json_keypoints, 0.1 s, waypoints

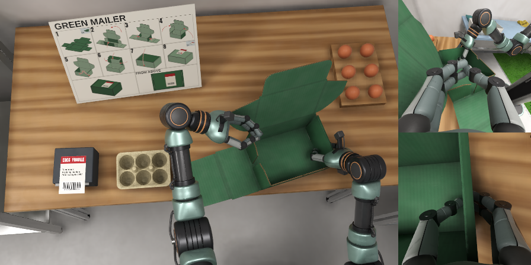R 590 -148 27, 45 23 -86, 21 -97 -15, 10, tips 0 -10 143, 12 16 147, -12 16 147. L 606 78 214, -19 -90 -38, -98 18 7, 0, tips 0 5 145, 12 -3 146, -12 -3 146. Base. Camera 296 260 1322, 29 -3 -96, -9 -100 0
{"right": {"points": [535.9, -175.7, 130.7, 587.3, -133.2, 29.8, 593.4, -161.9, 25.2], "thumb": [0.0, -10.5, 143.3], "index": [11.5, 16.3, 147.2], "middle": [-11.5, 16.3, 147.2]}, "left": {"points": [628.6, 186.7, 260.0, 595.9, 80.0, 214.8, 615.5, 76.5, 213.3], "thumb": [0.0, 5.1, 144.5], "index": [11.5, -2.8, 145.8], "middle": [-11.5, -2.5, 145.9]}, "base": [0.0, 0.0, 0.000]}

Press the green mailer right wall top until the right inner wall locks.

{"right": {"points": [535.6, -180.9, 134.7, 585.5, -131.0, 36.0, 593.0, -164.5, 29.0], "thumb": [0.0, -13.5, 143.3], "index": [11.5, 20.3, 146.2], "middle": [-11.5, 17.8, 146.0]}, "left": {"points": [628.5, 187.5, 259.6, 596.7, 80.6, 214.1, 616.4, 77.2, 212.8], "thumb": [0.0, 3.7, 144.4], "index": [11.5, -1.8, 145.6], "middle": [-11.5, -1.3, 146.0]}}
